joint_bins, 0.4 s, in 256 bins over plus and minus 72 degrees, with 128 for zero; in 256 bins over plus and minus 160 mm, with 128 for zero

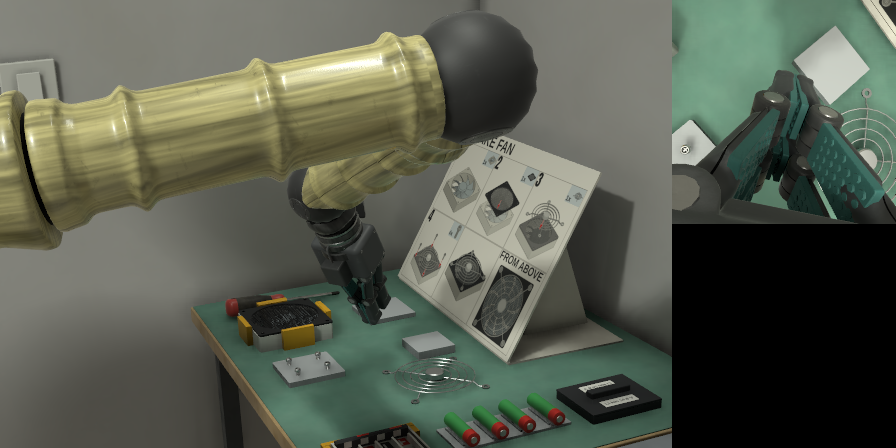R joints 100 30 62 110 -121 -54 -104, 770 5 88, 47 16 -87, 32 -95 0, 0. Torso joints 677. Base. Camera -108 -1119 631, 56 78 -28, 80 -60 -6

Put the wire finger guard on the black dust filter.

131 136 126 129 129 132 121 86 127 128 128 128
